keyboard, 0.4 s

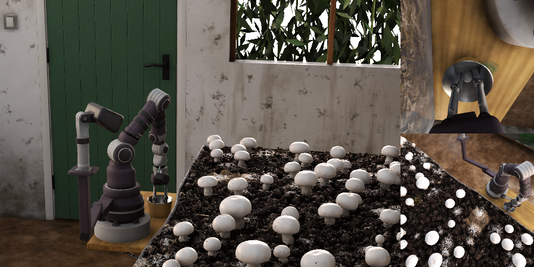R -120 762 2044, 0 100 -1, -96 0 -28, 20. Camera 798, 0 25 97, 100 -1 0

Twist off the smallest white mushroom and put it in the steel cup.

> f1 z10
